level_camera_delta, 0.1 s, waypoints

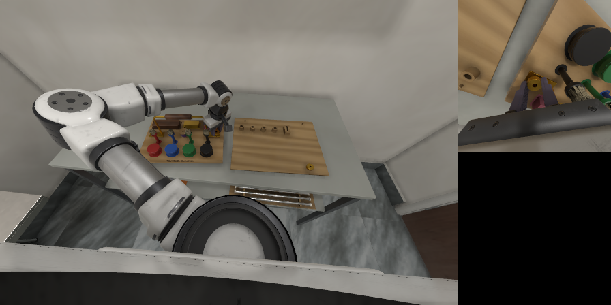R -59 533 478, -13 98 13, -74 -1 -67, 26. Base. Head 4 56. Camera 597, 0 83 56, 100 0 0

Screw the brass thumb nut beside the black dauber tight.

R500501499503467496508 B500500500 E498499
